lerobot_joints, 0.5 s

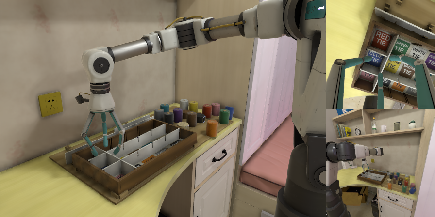R joints 82 33 -95 78 -96 78 -12, 583 -115 92, 1 0 -100, -53 -85 0, 59, tips 0 -35 200, 31 18 199, -31 18 199. Torso joints 391. Base. Camera 199 515 494, 26 -91 -34, -96 -28 0
{"j1.pos": 81.6, "j2.pos": 33.0, "j3.pos": -95.2, "j4.pos": 77.9, "j5.pos": -96.4, "j6.pos": 78.1, "j7.pos": -12.1, "grip.pos": 34, "thumb_x.pos": 0.0, "thumb_y.pos": -34.9, "thumb_z.pos": 199.6, "index_x.pos": 31.4, "index_y.pos": 18.3, "index_z.pos": 199.5, "middle_x.pos": -31.3, "middle_y.pos": 18.0, "middle_z.pos": 199.5, "t1.pos": 391.4, "forward.pos": 0.0, "left.pos": 0.0, "turn_left.pos": 0.0}

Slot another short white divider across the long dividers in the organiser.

{"j1.pos": 80.7, "j2.pos": 32.9, "j3.pos": -93.7, "j4.pos": 71.0, "j5.pos": -95.9, "j6.pos": 77.9, "j7.pos": 5.0, "grip.pos": 13, "thumb_x.pos": 0.0, "thumb_y.pos": -18.1, "thumb_z.pos": 199.6, "index_x.pos": 15.3, "index_y.pos": 8.7, "index_z.pos": 199.5, "middle_x.pos": -15.2, "middle_y.pos": 8.4, "middle_z.pos": 199.5, "t1.pos": 391.5, "forward.pos": -0.1, "left.pos": 0.0, "turn_left.pos": 0.0}
